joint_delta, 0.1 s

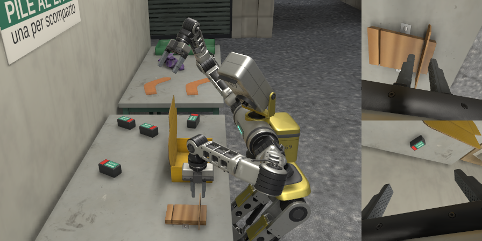R joints 138 44 -72 84 -69 103 -156, 400 -190 437, 56 32 -77, -50 87 0, 110. L joints 139 69 -124 126 -69 91 -47, 328 277 91, 0 -1 -100, -99 17 0, 26. Torso joints 268. Base. Camera 459 1403 933, -6 -90 -43, -100 8 -4

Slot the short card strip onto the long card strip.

R500500500500500500499500 L500568500475461551431500 B500500500
